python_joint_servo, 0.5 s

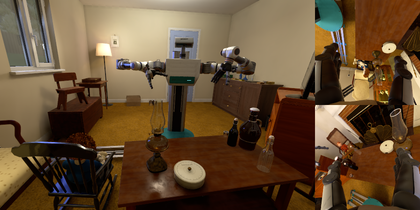R joints 133 86 -133 130 -92 23 -52, 498 -242 538, 68 60 -42, 37 -78 -51, 126, tips 0 -76 145, 23 74 147, 0 74 147, -23 74 147. L joints 90 59 -65 126 106 -92 -94, 500 241 537, 8 -29 -95, 96 27 0, 126, tips 0 76 145, 23 -74 147, 0 -74 147, -23 -74 147. Torso joints 544. Base. Camera 1595 -230 652, -96 -1 -28, -2 100 2
right.servo_j([2.323, 1.504, -2.320, 2.272, -1.605, 0.404, -0.899])
right.gripper.move(0.126)
right.move_thumb(0.000, -0.076, 0.145)
right.move_index(0.023, 0.074, 0.147)
right.move_middle(0.000, 0.074, 0.147)
right.move_ring(-0.023, 0.074, 0.147)
left.servo_j([1.564, 1.031, -1.141, 2.206, 1.857, -1.603, -1.648])
left.gripper.move(0.126)
left.move_thumb(0.000, 0.076, 0.145)
left.move_index(0.023, -0.074, 0.147)
left.move_middle(0.000, -0.074, 0.147)
left.move_ring(-0.023, -0.074, 0.147)
torso.move(0.544)
base.move(0.000, 0.000, 0.000)

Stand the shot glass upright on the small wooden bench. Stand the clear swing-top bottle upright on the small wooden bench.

right.servo_j([2.323, 1.511, -2.320, 2.273, -1.601, 0.407, -0.907])
left.servo_j([1.566, 1.028, -1.141, 2.207, 1.858, -1.605, -1.644])
left.move_middle(0.000, -0.073, 0.147)
left.move_ring(-0.023, -0.073, 0.146)
base.move(-0.019, 0.146, 0.307)
